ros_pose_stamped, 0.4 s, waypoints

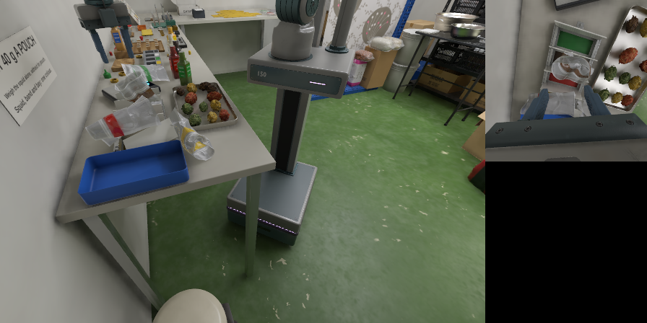R 481 -390 1048, -1 -2 -100, -91 41 0, 60. Base. Camera 938 211 1236, -68 -31 -66, -42 91 0
pose: {position: {x: 0.4811, y: -0.3903, z: 1.0476}, orientation: {x: 0.544, y: -0.839, z: 0.005, w: 0.008}}
gripper: {position: 0.0598}
base: {forward: 0.0000, left: 0.0000, turn_left: 0.000}

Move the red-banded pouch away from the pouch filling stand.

pose: {position: {x: 0.5068, y: -0.3795, z: 1.0440}, orientation: {x: 0.407, y: -0.913, z: 0.015, w: 0.022}}
